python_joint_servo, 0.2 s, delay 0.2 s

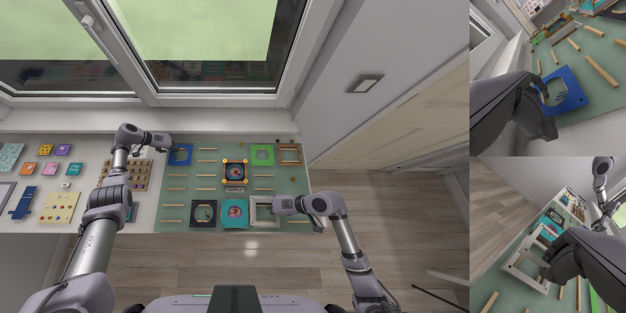R joints -19 29 117 -117 86 103, 245 -184 94, 0 0 -100, 0 100 0, 9, tips 15 33 124, 21 58 125, 5 57 125, -12 43 56, -28 40 51. L joints 39 25 28 -123 83 68, 548 344 38, 0 0 -100, -17 99 0, 21, tips 15 -22 108, 23 -71 110, 5 -44 74, -11 -40 66, -27 -38 59. Torso joints 667. Base. Head 0 69. Camera 216 -1 814, 36 0 -93, 0 -100 0
right.servo_j([-0.339, 0.507, 2.040, -2.035, 1.501, 1.793])
right.gripper.move(0.009)
right.move_thumb(0.015, 0.033, 0.124)
right.move_index(0.021, 0.058, 0.125)
right.move_middle(0.005, 0.057, 0.125)
right.move_ring(-0.012, 0.043, 0.056)
right.move_little(-0.028, 0.040, 0.051)
left.servo_j([0.683, 0.441, 0.483, -2.155, 1.448, 1.181])
left.gripper.move(0.021)
left.move_thumb(0.015, -0.022, 0.108)
left.move_index(0.023, -0.071, 0.110)
left.move_middle(0.005, -0.044, 0.074)
left.move_ring(-0.011, -0.040, 0.066)
left.move_little(-0.027, -0.038, 0.059)
torso.move(0.667)
base.move(0.000, 0.000, 0.000)
head.move(0.002, 1.198)

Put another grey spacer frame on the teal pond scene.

right.servo_j([-0.335, 0.133, 2.100, -2.350, 1.689, 1.727])
right.gripper.move(0.000)
right.move_thumb(0.017, 0.048, 0.120)
right.move_index(0.020, 0.050, 0.122)
right.move_middle(0.005, 0.051, 0.122)
right.move_little(-0.027, 0.040, 0.051)
left.servo_j([0.683, 0.442, 0.484, -2.155, 1.448, 1.181])
left.move_thumb(0.015, -0.021, 0.108)
left.move_ring(-0.012, -0.040, 0.065)
head.move(-0.001, 1.198)
